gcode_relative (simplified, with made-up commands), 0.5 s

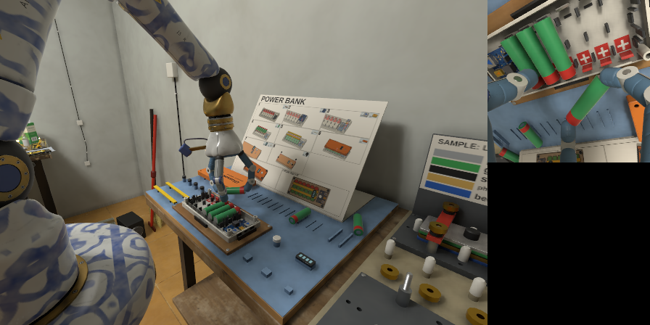R 436 122 926, 3 -15 -99, 70 71 -9, 71, tips 0 -43 145, 38 21 146, -38 21 145. Base. Camera 197 -349 1184, 48 81 -33, 86 -51 -1

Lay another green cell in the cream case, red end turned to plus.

G91 G1 X-36.2 Y-4.2 Z3.3 A-7.7 B13.5 C43.2 S56.1
M100 (index) -1.2 0.7 -1.2
M100 (middle) 1.6 -0.2 -0.9
